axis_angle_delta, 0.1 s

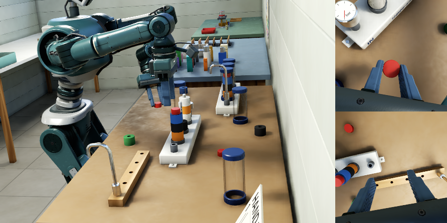R 503 -538 236, 2 0 -100, 1 -100 0, 58. L 360 -85 88, 25 -42 -87, -87 -50 -1, 29. Base. Camera 753 -1750 588, -20 93 -30, 98 18 -8

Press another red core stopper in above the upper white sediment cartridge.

right position: 0.0 0.0 0.0
left position: 3.1 -2.5 3.0; rotation: -0.78 -0.62 -0.07 0.2; gripper: 2.0
